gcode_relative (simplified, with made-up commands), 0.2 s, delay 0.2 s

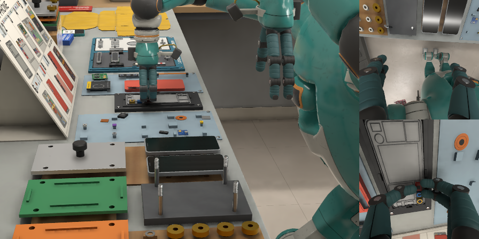R 486 -180 8, 0 12 -99, 2 99 12, 6, tips 0 -13 130, 12 10 131, -12 10 131. L 293 228 200, 0 0 -100, 0 -100 0, 126, tips 0 75 145, 12 -74 147, -12 -74 147. Base. Camera 561 1205 526, -10 -92 -38, -99 11 1

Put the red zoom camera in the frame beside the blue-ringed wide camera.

T1 G91 G1 X0.0 Y0.0 Z0.0 A0.0 B0.0 C0.0 S11.1
T1 M100 (thumb) 0.0 -2.1 0.0
T1 M100 (index) 0.0 4.0 0.0
T1 M100 (middle) 0.0 4.0 0.1
